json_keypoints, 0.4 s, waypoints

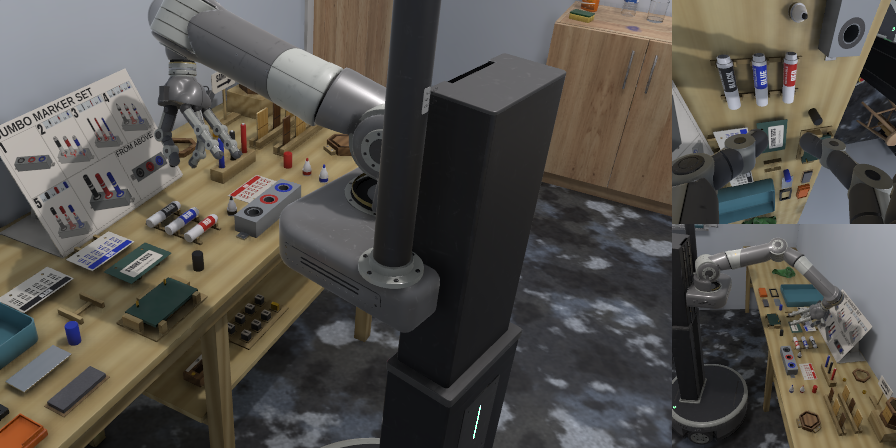R 645 -34 977, -30 31 -90, -95 -20 25, 32, tips 0 -29 175, 30 124 157, 0 27 178, -30 124 157. Camera -494 801 1717, 53 -64 -55, -75 -66 4
{"arm": {"points": [681.6, -72.3, 1085.3, 670.0, -29.1, 970.9, 620.5, -39.8, 983.9], "thumb": [0.0, -28.6, 175.5], "index": [30.3, 124.4, 157.3], "middle": [0.0, 26.9, 177.9], "ring": [-30.3, 124.4, 157.3]}}

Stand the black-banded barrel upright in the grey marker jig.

{"arm": {"points": [683.8, -61.3, 1085.2, 672.1, -17.3, 971.1, 621.9, -29.1, 984.0], "thumb": [0.0, -29.1, 175.6], "index": [30.3, 124.3, 156.5], "middle": [0.0, 27.3, 178.0], "ring": [-30.3, 124.3, 156.5]}}
